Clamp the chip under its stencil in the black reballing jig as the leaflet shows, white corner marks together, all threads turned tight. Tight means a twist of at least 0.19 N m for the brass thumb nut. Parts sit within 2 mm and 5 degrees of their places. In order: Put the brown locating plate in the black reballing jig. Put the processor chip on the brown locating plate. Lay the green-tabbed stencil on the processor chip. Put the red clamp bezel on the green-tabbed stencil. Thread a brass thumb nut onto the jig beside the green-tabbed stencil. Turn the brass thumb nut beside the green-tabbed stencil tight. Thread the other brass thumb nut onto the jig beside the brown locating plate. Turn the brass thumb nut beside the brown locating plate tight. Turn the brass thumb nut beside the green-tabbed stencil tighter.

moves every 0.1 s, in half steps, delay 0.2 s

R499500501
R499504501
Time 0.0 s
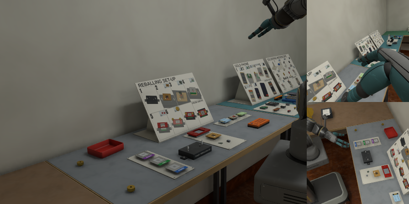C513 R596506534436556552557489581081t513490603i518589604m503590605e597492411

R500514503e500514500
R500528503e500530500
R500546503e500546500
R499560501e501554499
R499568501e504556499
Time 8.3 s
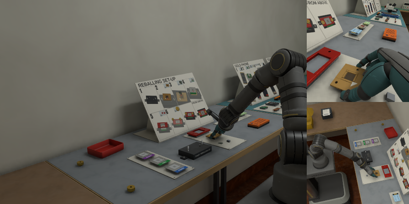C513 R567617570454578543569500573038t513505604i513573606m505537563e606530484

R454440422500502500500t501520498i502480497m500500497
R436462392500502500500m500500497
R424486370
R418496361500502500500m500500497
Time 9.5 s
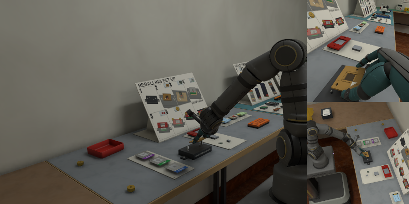C513 R543607530456578545571500570035t513506605i513571605m506537554e595520457

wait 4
R501500503
hold
hold
R499508509520502521500
R494518513537502538500e498516567
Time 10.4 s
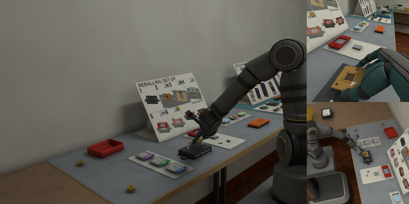C513 R542607529456577545571500570036t513506605i513571605m506538553e595520458

R490534510538500541500e495526596
R488540506526498530500
R491532503
hold
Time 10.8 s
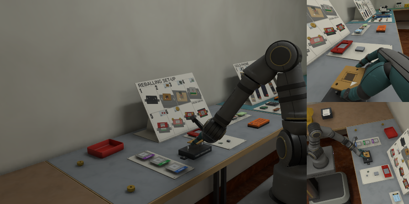C513 R541610531446562557572500569036t513506605i513571605m506538553e595522465

hold
hold
R500500500
hold
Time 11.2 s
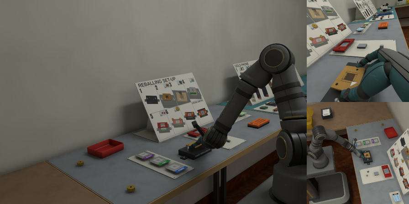C513 R540613531443558558572501570036t513506605i513571605m506538553e594525474

R500502500
R501508498501500503500
R501510498
R501508498
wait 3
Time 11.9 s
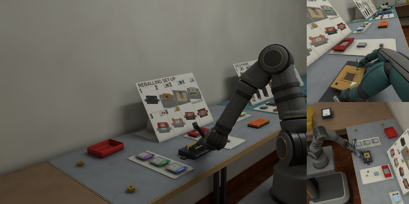C513 R541614531442557558572501570036t513506605i513571605m506538553e594525475

Rt501515499i500486499
Rt500505500i500495500
Rt500499500i500501500
Rt500499500i501501500
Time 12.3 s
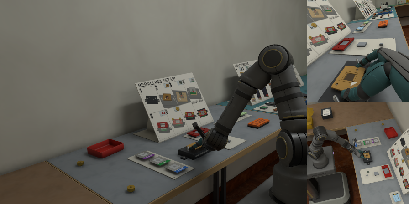C513 R541614531442557558572501570036t513506605i513571605m506538553e594526476

Rt500498500i500501500
Rt500498500i500502500
Rt500496500i500505500m500500501
Ri500505500m500499505
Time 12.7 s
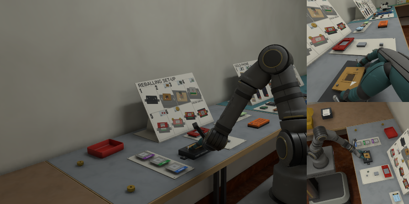C513 R541614531442557558572501570039t513504605i513573605m506538553e594526476

Rt500498500m500498506
Rm500499506
R500498500m500500505
R502482501
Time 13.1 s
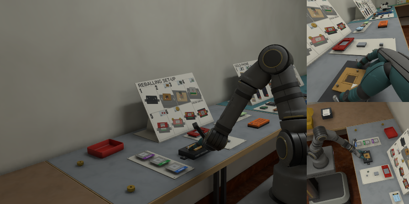C513 R541614531442557558572501570043t513502605i513577606m506536558e594526476

R503464499i499502500m500500502
R505448496
R506446495i499503499m500500501
R506460495
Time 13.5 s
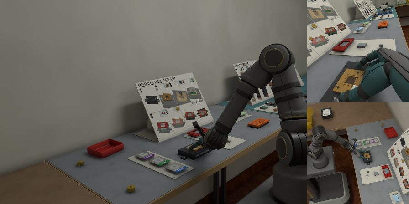C513 R541611531442557558571501570043t513501605i513577606m506536562e595523469

Ri501500500
Ri501499500
hold
hold
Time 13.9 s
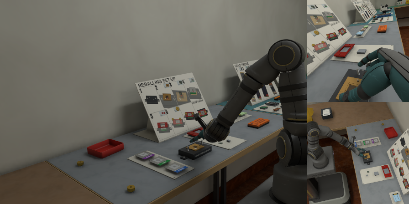C513 R542605530442557558572501570045t513500605i512579605m506536562e595520460

hold
Ri500501500
Rt500498500i500503500
Rt500494500i500507500
Rt500491499i500509499
Rt500492499i500507499
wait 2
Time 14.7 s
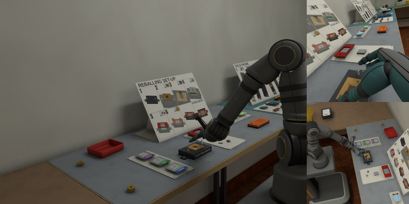C513 R542605530442557558572501570054t513494605i513585605m506536562e595520460

hold
Rt500499500
R511500512491500492500t500508500i500495501
R529500532479500478500t500512497i500490498
R549498553465500463500t500513494i500488493
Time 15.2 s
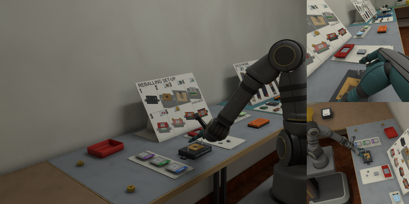C513 R542605530442557558572501570060t513490603i513588604m506536562e595520460

R560496568454500454500i500490489
R564494576448498449500t501503495i500491488
R566496580445498445500t496496492i501490493
R566500580442498443500i501490496
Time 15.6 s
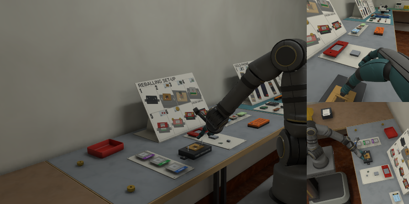C513 R551606538458579544572500569032t514510606i513571595m506536562e597520457

R569502579442498443500t499499488i501491499e526534617
R567504573444498447500t500507492
R561506564451498454500t500511495
R545506548465498466500t501510497
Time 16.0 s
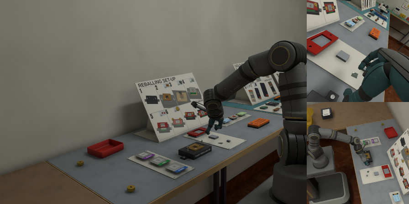C513 R561606549481596519572500569029t513507594i514561591m506536562e599522468

R527504528480500479500t500501499i500498499
Rt500500499i501495498m500500498
R502498504498500496500t500501500i500501500m499500500
Rt500503500
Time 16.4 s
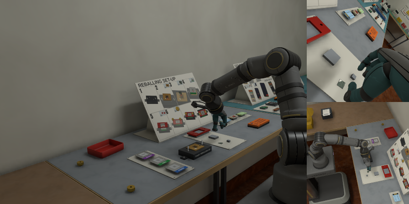C513 R568607555499600500572501570019t514516591i514558591m506536562e601528482

R500500500t500501500i500501501m500500501
R500502500500504500500t500502500i499501501
R501508498500526500500
R501514498500554500500i500501500
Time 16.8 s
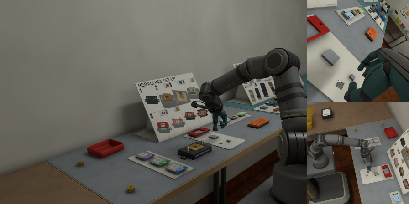C513 R568607556500600500572500570017t514518590i514558591m505536562e601529483

R499520497500574500500
R499524497500584500500
R499524497501588498500
R499524497501590498500
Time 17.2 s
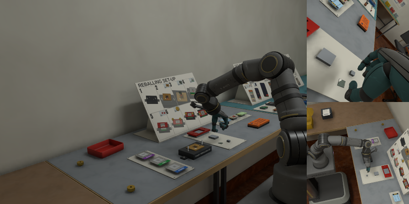C513 R569609555499600500588501548016t514519591i514559592m505536562e599532488

R499524497499590497500
R499524497500588500500
R501524498500588500500
R501522498500588500500
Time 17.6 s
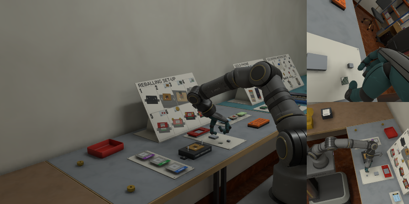C513 R569613555500600500600500501016t514519591i514559591m505536562e593541496

R501524498500588500500
R500528500500584500500
R500536500500562500500
R500542500
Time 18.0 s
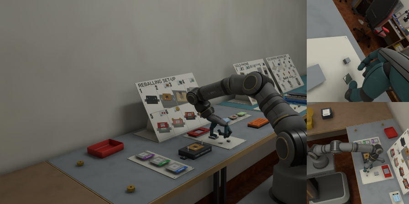C513 R569617555500600500589500454016t514519591i514559591m505536562e590550503

R500534500
hold
hold
hold
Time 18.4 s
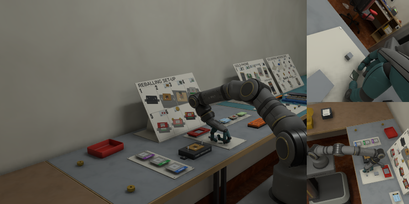C513 R569623555500600500577500436016t514519591i514559591m505536562e589556506

Rt501503500i500498501
Rt501505500i500496501
hold
Ri500495500
R499504502t500502500i500495500
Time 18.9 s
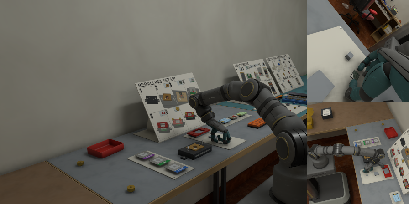C513 R569623554500600500577500436012t514522591i514558591m505536562e589557506

Ri501495500
Rt500502500
Rt500502500
Rt500499500i500499500
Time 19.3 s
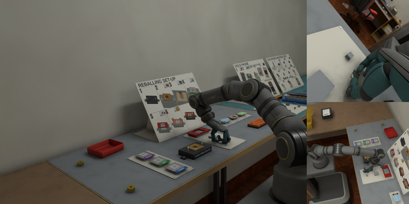C513 R569623554500600501577500436007t515525590i515553591m505536562e589557506

Rt500501499i500497499m500500499
Rt500502499m500500497
Ri500496499
Rt500503499m500500497
Rm500500497
hold
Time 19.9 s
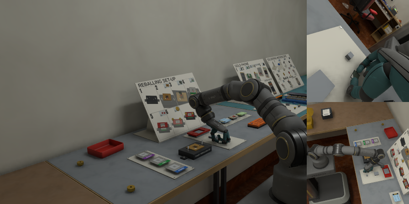C513 R569623554500600501577500436007t514525590i515552591m505536560e589557506

hold
R499498502m500500497
R499494502
R500486500
R500482500
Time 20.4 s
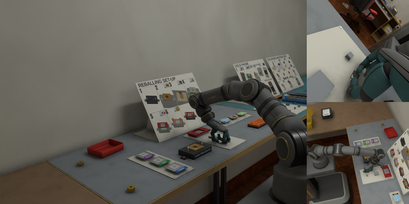C513 R569623555500600501577500436007t514525590i515552591m505537556e589557506

R500484500
R500490500
hold
hold
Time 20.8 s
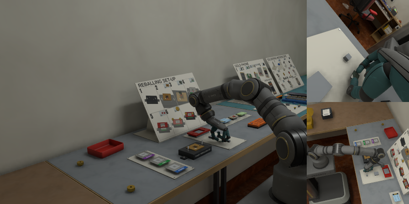C513 R569620555500600500577500436007t514525590i515552591m505537554e589556506

hold
hold
hold
hold
R501498498
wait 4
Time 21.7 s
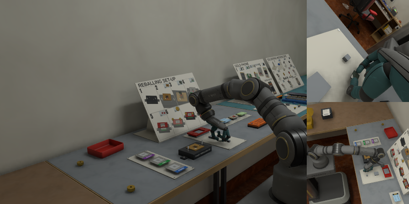C513 R569620554500600500577500436007t514525590i515552591m505537554e589555506

R500480500500474500500
R500462500500448500500
R498448499500424500500
R497448498498412499500
R490454493498408499500
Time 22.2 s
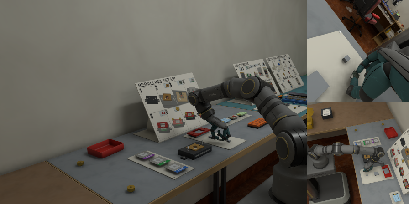C513 R569618554500600500583500444007t514525590i515552591m505537554e590553504

R484460489498406499500
R475470483500406500500
R469480478500406500500
R465488476500406500500
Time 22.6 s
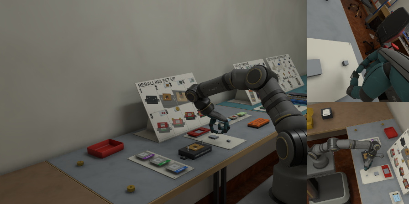C513 R567610553500600500600500496007t514525590i515551591m505537554e592540495

R462494474500406500500
R462498474500406500500
R460500473500406500500
R463500472500406500500e526462440
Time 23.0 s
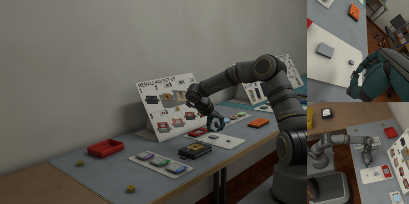C513 R563608550500600500591500540007t514525590i515551591m505537554e595533489

R463500472500406500500
R463500472500406500500
R462498474500406500500
R462498474500406500500
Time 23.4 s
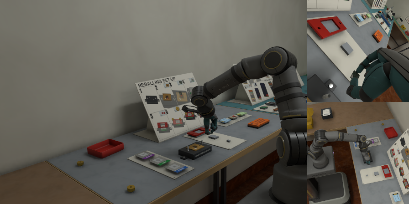C513 R556608545500600500554500584006t514525590i515551591m505537554e599526477

R462500474499406502500
R462500474499406502500
R462500474499406502500
R462500474500406500500e527496489
